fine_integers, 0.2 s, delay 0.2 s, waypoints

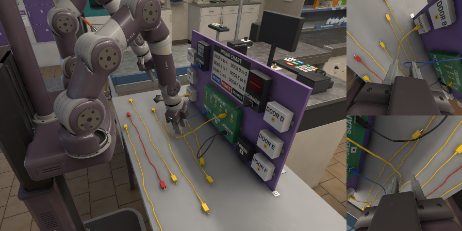R 415 -49 975, 25 9 -96, -71 -66 -25, 34. L 413 239 1083, 42 4 -91, 70 -65 30, 34. Base. Camera 107 -747 1537, 31 78 -55, 93 -37 0
41493,-4915,97491,-26844,11982,-2801,3366,41322,23941,108252,26524,12415,6112,3379,0,0,0

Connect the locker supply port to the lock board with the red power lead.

36573,-10420,96083,-25760,16064,-2931,3366,35948,26142,103187,25312,16496,5441,3379,-28,-2,2
